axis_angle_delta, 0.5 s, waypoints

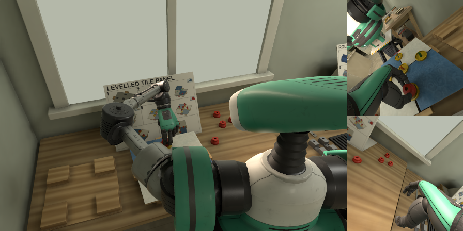R 441 -275 156, 0 1 -100, 99 10 0, 64, tips 15 7 124, 24 86 126, 7 87 125, -10 41 66, -22 39 59. L 474 250 91, 1 0 -100, 96 27 1, 22, tips 15 -26 124, 23 -63 125, 6 -64 125, -10 -43 56, -22 -42 51. Base. Camera -300 258 798, 80 -5 -60, -6 -100 0

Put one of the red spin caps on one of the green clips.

right position: 0.0 0.0 0.0; gripper: 6.5; thumb: 0.0 0.0 0.0; index: 0.0 0.0 0.0; middle: 0.0 0.0 0.0; ring: 0.0 0.0 -0.1; little: 0.0 0.0 0.0
left position: 0.0 0.0 -0.3; rotation: 0.14 0.02 0.99 4.3; gripper: 0.7; thumb: 0.0 -0.2 0.0; index: 0.0 0.1 0.0; middle: 0.0 0.1 0.0; ring: 0.0 0.0 0.0; little: 0.1 0.2 0.2
base: 0.0 0.0 0.0
